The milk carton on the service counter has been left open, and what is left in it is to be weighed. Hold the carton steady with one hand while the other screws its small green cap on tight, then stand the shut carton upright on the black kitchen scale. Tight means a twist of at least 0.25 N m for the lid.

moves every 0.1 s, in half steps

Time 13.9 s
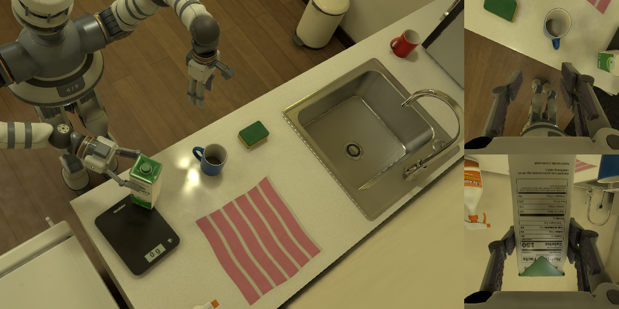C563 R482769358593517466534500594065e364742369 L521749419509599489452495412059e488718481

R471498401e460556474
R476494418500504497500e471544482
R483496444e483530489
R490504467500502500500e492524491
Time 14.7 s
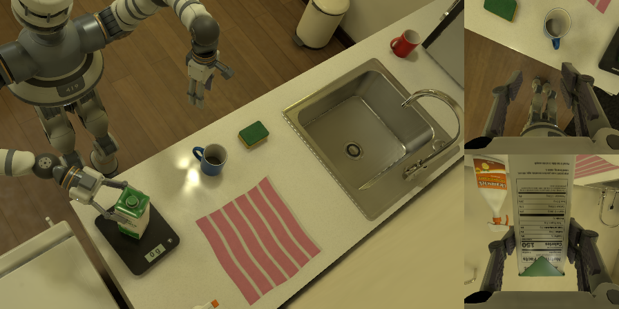C563 R477771339592517464536500593065e357755364 L521749419509599489452495412059e488718480

R499510502e499518494
R499500502e500510497
Re501504498
hold
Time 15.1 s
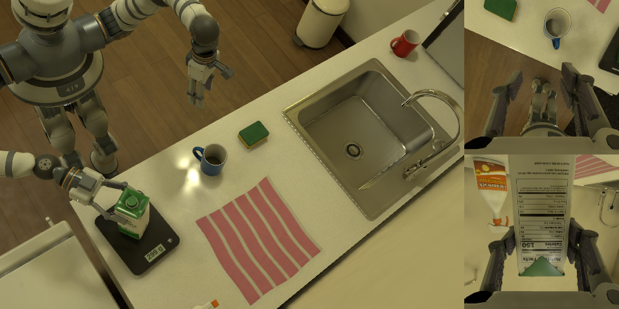C563 R477772339592517465536500593065e357758363 L521749419509599489452495412059e488718480

hold
R500498500
hold
hold
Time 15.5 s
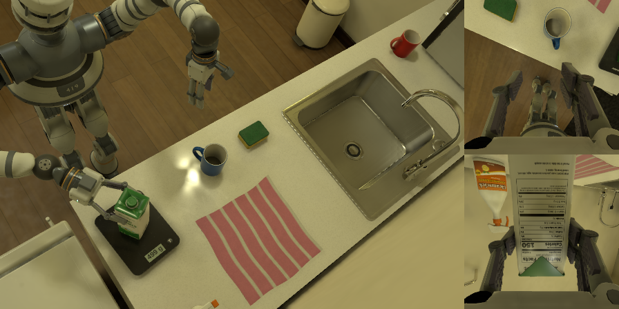C563 R477772338592517465536500593065e357758363 L521749419509599490452495412059e488719480

R499496502498500499500
R500500500500500500530
R500500500
hold
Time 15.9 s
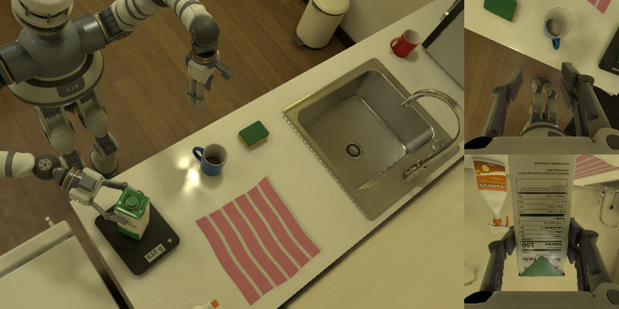C563 R477772338592517465536500593067e357758363 L521749419509599489452495412059e488719480

hold
hold
hold
R499498502
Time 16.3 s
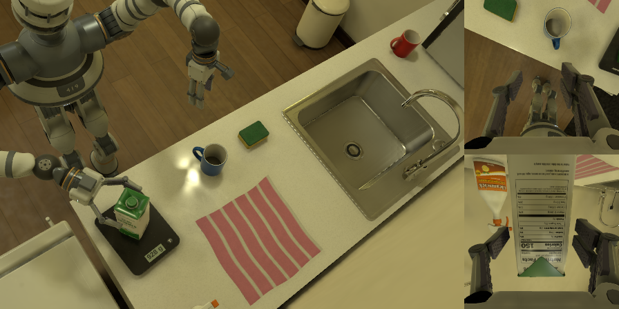C563 R477772339592517465536500593095e357758363 L521749419509599490452495412059e488719480

R481500508
R458502518
R431502527
R413500534
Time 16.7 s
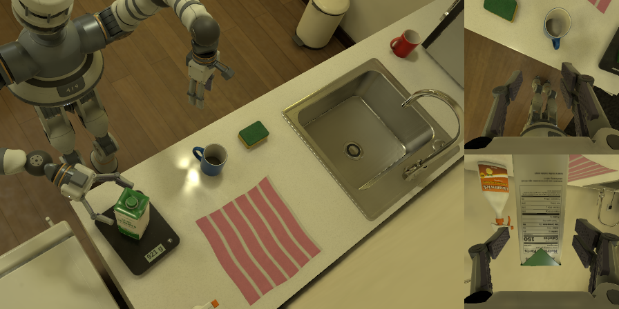C563 R469773342592517464536500593095e349759364 L521749419508599490452495412059e488719480

R414500532
R428500527
R450500522
R469500514
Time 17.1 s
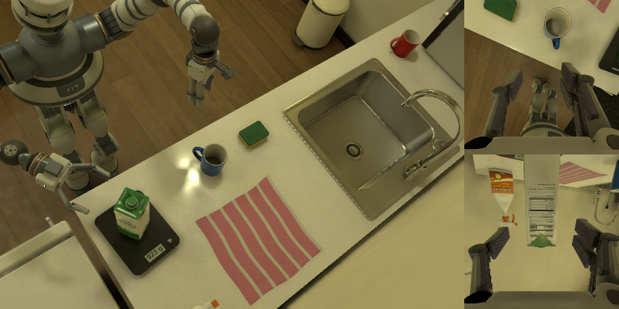C563 R454773348592517464536500593095e334761368 L521749419508599490452495412059e488719480

R485500506
hold
hold
hold
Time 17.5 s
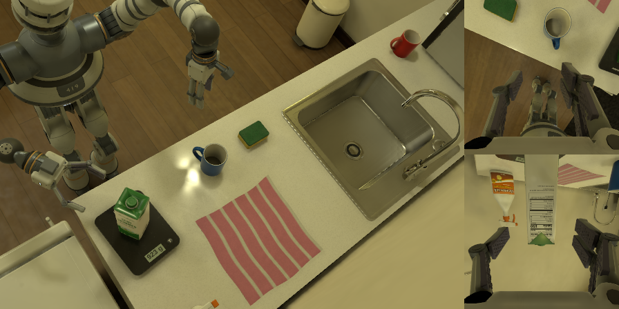C563 R452773348592517465536500593095e331762368 L521749419509599490452495412059e488719480

hold
hold
hold
hold
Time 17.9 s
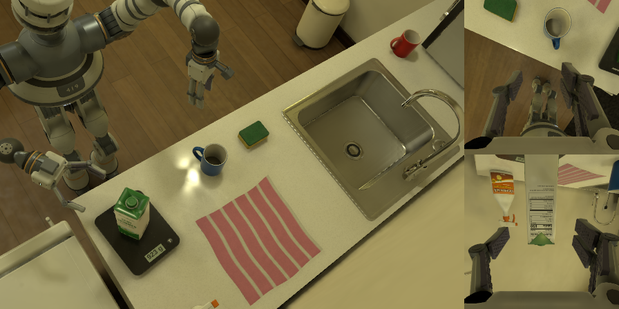C563 R452773348592517465536500593095e332762368 L521749419509599490452495412059e488719480

hold
hold
hold
hold
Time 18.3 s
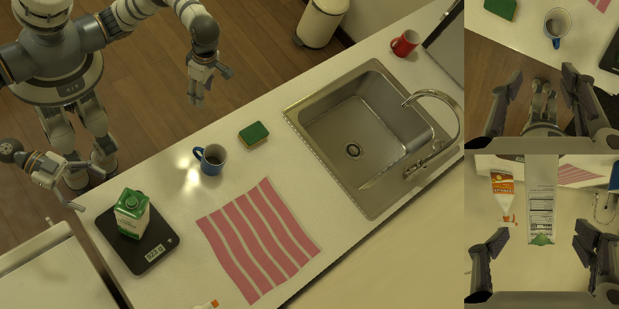C563 R452773348592517465536500593095e332762368 L521749419509599490452495412059e488719480

done
